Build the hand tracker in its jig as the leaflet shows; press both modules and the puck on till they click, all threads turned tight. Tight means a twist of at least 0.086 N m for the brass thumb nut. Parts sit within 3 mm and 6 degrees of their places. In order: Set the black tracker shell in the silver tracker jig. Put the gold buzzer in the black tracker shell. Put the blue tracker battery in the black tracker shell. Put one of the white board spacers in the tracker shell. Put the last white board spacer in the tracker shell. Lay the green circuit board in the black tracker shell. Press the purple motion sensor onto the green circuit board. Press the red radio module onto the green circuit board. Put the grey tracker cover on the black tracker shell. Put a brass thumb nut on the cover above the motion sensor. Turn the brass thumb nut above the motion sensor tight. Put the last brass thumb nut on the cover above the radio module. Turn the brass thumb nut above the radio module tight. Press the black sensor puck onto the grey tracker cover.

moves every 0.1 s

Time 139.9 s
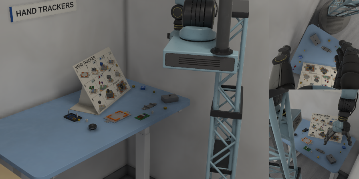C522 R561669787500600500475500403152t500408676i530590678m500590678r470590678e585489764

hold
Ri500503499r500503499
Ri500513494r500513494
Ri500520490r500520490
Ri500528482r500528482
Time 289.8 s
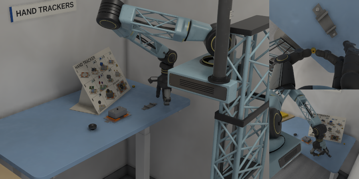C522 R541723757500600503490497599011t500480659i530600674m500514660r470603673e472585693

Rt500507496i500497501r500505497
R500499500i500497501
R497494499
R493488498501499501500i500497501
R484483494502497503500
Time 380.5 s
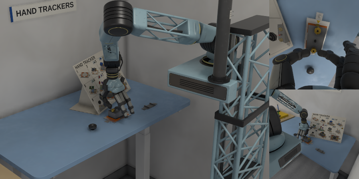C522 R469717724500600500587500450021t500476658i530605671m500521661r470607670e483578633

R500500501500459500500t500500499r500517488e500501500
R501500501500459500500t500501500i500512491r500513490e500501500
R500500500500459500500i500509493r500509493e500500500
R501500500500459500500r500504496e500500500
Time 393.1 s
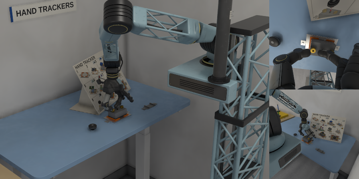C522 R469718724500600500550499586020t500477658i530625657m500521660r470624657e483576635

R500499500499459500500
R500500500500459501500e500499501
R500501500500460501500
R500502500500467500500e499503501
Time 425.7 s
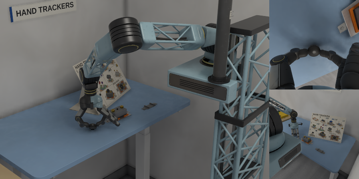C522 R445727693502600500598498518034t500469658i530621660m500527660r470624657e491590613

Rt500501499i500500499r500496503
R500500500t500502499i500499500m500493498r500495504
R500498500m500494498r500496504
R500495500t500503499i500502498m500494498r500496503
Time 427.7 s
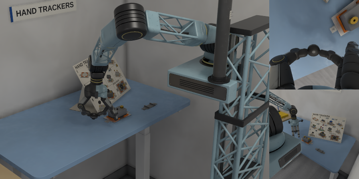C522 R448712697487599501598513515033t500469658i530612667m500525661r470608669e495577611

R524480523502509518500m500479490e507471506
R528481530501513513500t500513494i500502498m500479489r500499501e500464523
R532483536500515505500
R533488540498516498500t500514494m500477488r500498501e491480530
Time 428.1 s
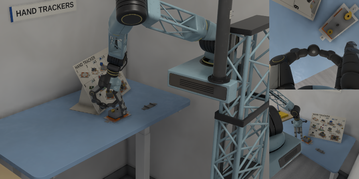C522 R460705711473596506596527496033t500469658i530610669m500525661r470607670e496564619

R535493541497517495500e487489533
R529499536496515490500t500515494i500504497m500476487r500498501e485494535
R521503528494511485500e484500533
R514506521493507482500t500516493i500504497m500475486r500498502e482511528
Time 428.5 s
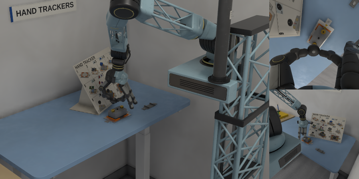C522 R471705725490599503596511476033t500469659i530609670m500525661r470605671e490561633

R510509516493504482500t500516492m500474485e481521522
R507512513495503484500e483525517
R505515509497501490500t500517492i500503498m500472484r500497501e487522513
R504516505498500495500e490517509
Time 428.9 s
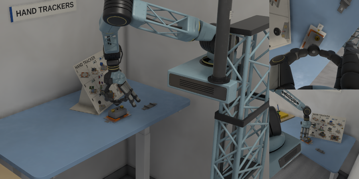C522 R475710729509600497596491472033t500469659i530609669m500525661r470602673e483569641

R502512502e494511504
R500507500500500500500t500518491i500501499m500471483r500499501
Rt500519491m500470482r500498501
hold
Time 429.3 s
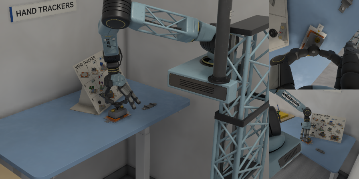C522 R475713730510599497596490472033t500469659i530608670m500525661r470600674e481573642

R500500500t500520490i500501499m500469481r500497501
hold
Rt500521489m500468479r500498501
hold
Ri500503498m500466479r500498501
hold
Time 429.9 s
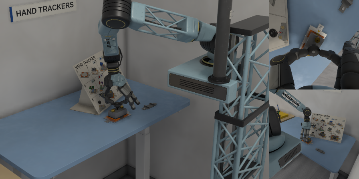C522 R475713730509599497596490472033t500469659i530605672m500525661r470597675e481573642

hold
R500501501t500522488m500466477r500498501
hold
R500502500
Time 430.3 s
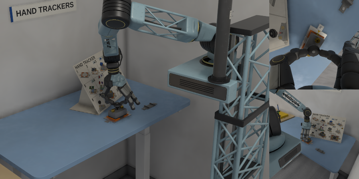C522 R475713730509599497596490472033t500469659i530605672m500525661r470595676e481573642

R500502500
R500502500
R500502500
R500502499
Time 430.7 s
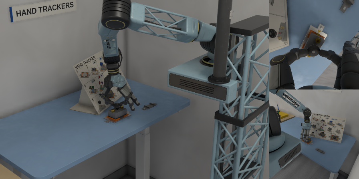C522 R475714730509599497596490472033t500469659i530605672m500525661r470595676e481573642

hold
R500501500
R500501501
R500502501
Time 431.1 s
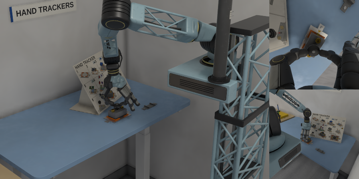C522 R475715730509599497596490472033t500469659i530605672m500525661r470595676e481574642

R500502500
R500503500
R500503500
R500504500
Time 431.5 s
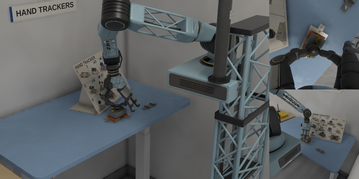C522 R475716730509599497596490472033t500469659i530605672m500525661r470595676e480575643

R501506500
R501508500
R501511500
R501513500m500466479
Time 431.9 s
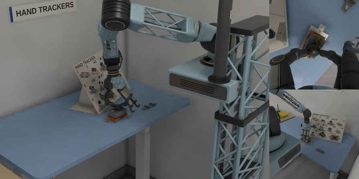C522 R475717730509600497596491472034t500469657i530605672m500526660r470595676e480575643

R501515500e496513501
hold
hold
R501510500
R501506500
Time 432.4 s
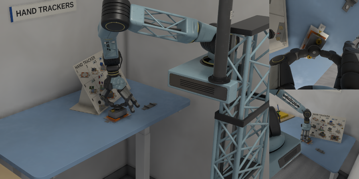C522 R475717730509600497596490472034t500470656i530605672m500527659r470595676e480576643

R501503500
R501500500
R501498500
R501497500
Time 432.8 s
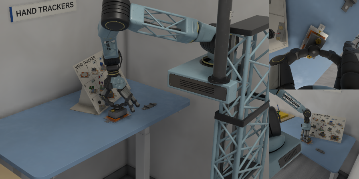C522 R475716730509599497596490472033t500470658i530605672m500526661r470595676e480575643

hold
R500498500
hold
hold
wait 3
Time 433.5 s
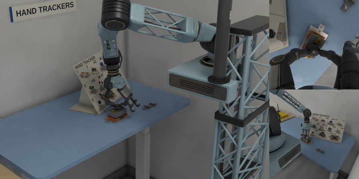C522 R475716730509599497596490472033t500469658i530605672m500525661r470595676e481574643

R500501500t500512495i500501499m500481491
R500502500t500500499i500501500m500499500
Rt500499500m500501500
Ri500502499
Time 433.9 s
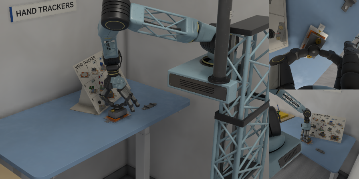C522 R475716729510599497596490472034t500469658i530605672m500526661r470595676e480575643

Rt500498500m500501500
R501499500m500502500r500502499
R501498500t500494500i500502499m500507500r500504498
R500495500t500493502i500510493m500509500r500515492
R500492500t500491508i500513491m500511505r500520488e502497497
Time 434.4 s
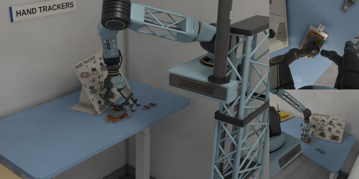C522 R475715729509599497596490472043t500465658i530608670m500531661r470600674e481574643

R501487500t500491511i500509493m500511510r500519488e504493495
R503480499501500503500t500491515i500506496m500511514r500515489e508483494
R506472497502500506500i500505496m500507511r500510493e514471491
R513464495504500511500t500497506r500507495e522459487
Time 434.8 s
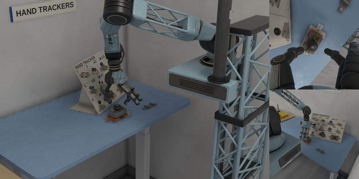C522 R476707729505600498596495472069t500454673i530617664m500545675r470621660e484567640

R517460493506500514500i500507493
R518463493507500514500r500501499
R516470494506500513500i500504496e527464487
R511479495504500510500t500500499i500505496r500502498
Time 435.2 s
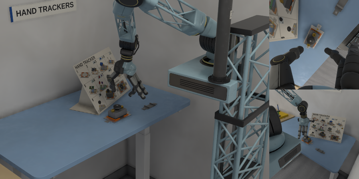C522 R482692726484599507595517473070t500452675i530620661m500546677r470623659e496548634

R508486497503500507500
R505493499502500504500
hold
hold
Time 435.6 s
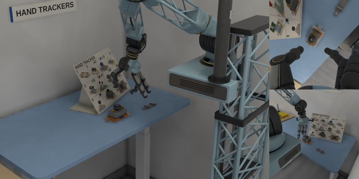C522 R484688726477597510593525474070t500452674i530625657m500546677r470622659e500544633

R500500500
hold
hold
hold
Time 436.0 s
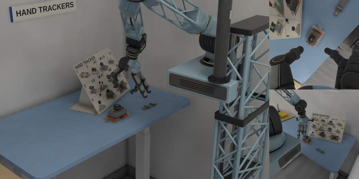C522 R484688726477597509593524474070t500452674i530625657m500546677r470622659e500544633

hold
hold
hold
hold
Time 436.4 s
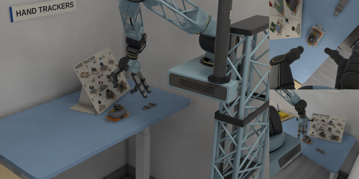C522 R484688726477597509593524474070t500452674i530625657m500546677r470622659e500544633

hold
hold
hold
hold
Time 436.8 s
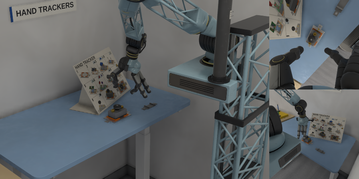C522 R484688726477597509593524474070t500452674i530625657m500546677r470622659e500544633

done
